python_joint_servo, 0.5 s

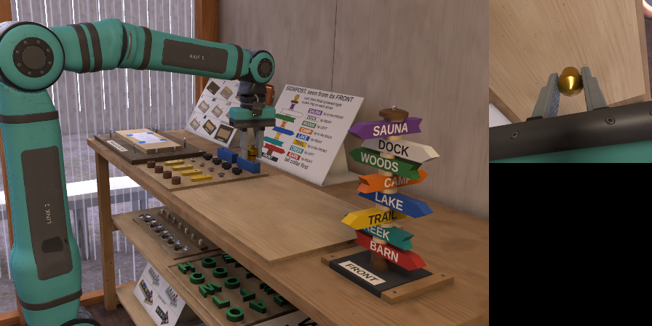R joints -1 -7 106 1 81 -71, 580 11 972, 0 1 -100, -95 31 0, 29. Camera -241 -982 1288, 61 75 -26, 78 -62 1
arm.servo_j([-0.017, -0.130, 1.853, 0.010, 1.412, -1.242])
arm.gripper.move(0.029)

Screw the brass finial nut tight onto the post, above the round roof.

arm.servo_j([0.252, -0.118, 1.672, 0.004, 1.587, -1.763])
arm.gripper.move(0.000)
